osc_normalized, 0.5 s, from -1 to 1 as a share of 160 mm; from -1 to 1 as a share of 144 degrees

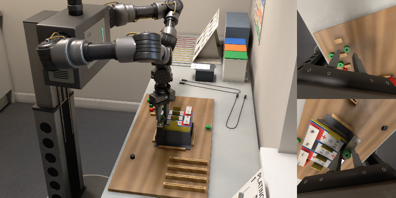R 449 -51 143, 0 0 -100, -59 -80 0, 31. L 357 297 77, 0 -1 -100, 92 -40 0, 38. Base. Camera 798 -1446 1009, -25 84 -48, 96 28 -1

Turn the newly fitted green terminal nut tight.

[0.000, 0.006, 0.002, 0.000, -0.001, 0.430, 0.44, 0.000, 0.000, 0.000, 0.000, 0.000, 0.000, 0.31, 0.000, 0.000, 0.000]
